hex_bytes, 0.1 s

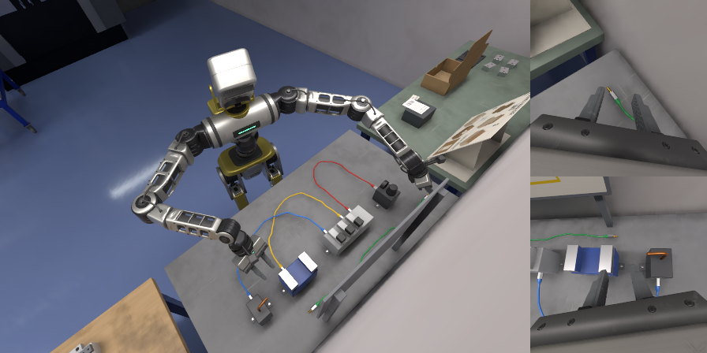R -100 868 234, 47 81 -36, -61 0 -79, 35. L 580 961 581, 61 79 -10, -16 0 -99, 46. Base. Camera 1067, -10 81 58, 99 12 0

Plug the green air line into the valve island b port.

800800800800800800AE37998058A4800800800952800800800
